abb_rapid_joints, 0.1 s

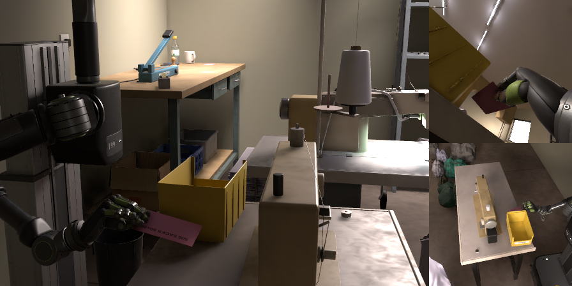R joints 104 146 35 121 41 -58 -171, 330 -348 826, 98 1 -18, 18 1 98, 0, tips 16 43 113, 25 59 112, 6 56 115, -11 53 111, -28 72 99. Torso joints 623. Camera 705 -1298 1218, -22 95 -22, 97 23 0
MoveAbsJ [104.3,145.7,35.3,120.5,41.3,-58.1,-171.0], vmax, fine, tool0;
g_MoveTo 0.0;
Set_thumb [16.1,43.1,112.6];
Set_index [24.5,59.2,112.0];
Set_middle [6.1,55.7,114.6];
Set_ring [-11.3,52.7,111.1];
Set_little [-28.2,72.0,99.3];
Set_torso [623.2];

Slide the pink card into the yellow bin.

MoveAbsJ [94.8,143.8,49.8,121.5,39.8,-55.9,-161.1], vmax, fine, tool0;
Set_thumb [18.0,57.2,107.3];
Set_index [23.8,51.7,109.1];
Set_middle [6.1,48.7,111.6];
Set_ring [-11.3,50.7,110.1];
Set_little [-28.0,72.3,99.3];
